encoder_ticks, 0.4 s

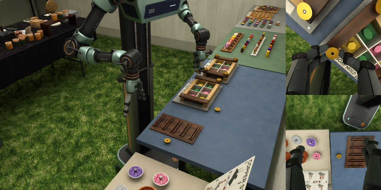R joints -28 33 132 29 -98 -91, 269 -309 192, 0 0 -100, -38 92 0, 126, tips 0 -75 146, 12 74 147, -12 74 147. L joints -54 26 127 16 -70 170, 131 305 99, 0 0 -100, 90 -44 0, 19, tips 0 18 145, 12 -19 146, -12 -17 146. Torso joints 931. Base. Camera 1067 -865 881, -67 51 -55, 62 78 -4
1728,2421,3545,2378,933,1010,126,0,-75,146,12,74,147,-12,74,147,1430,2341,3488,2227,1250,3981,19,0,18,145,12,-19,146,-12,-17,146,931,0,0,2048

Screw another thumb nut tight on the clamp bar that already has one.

1727,2421,3545,2378,934,1010,126,0,-75,146,12,74,147,-12,74,147,1450,2308,3442,2216,1271,3945,4,0,0,137,12,-2,140,-12,-4,141,931,0,0,2048
